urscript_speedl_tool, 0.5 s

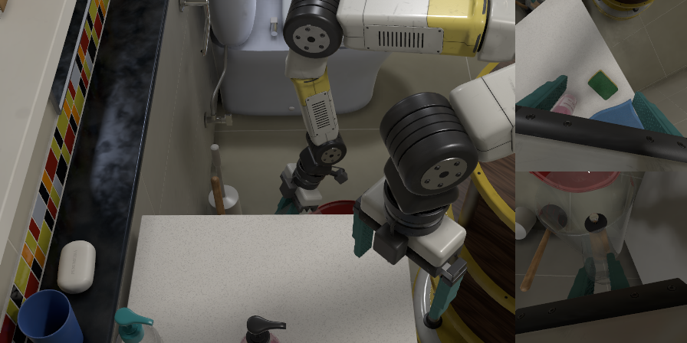R -27 1405 898, -39 91 -16, 36 0 -93, 22. L 129 781 412, 0 100 0, 68 0 -73, 110. Camera 1892, -5 80 60, 100 6 0

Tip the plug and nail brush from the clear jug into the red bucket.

speedl(in_tool([0.030, 0.009, 0.009, -0.01, -0.20, -0.03]), a=5) # right
rq_move(255) # right
speedl(in_tool([0.000, 0.000, 0.000, 0.00, 0.00, 0.00]), a=5) # left
rq_move(0) # left
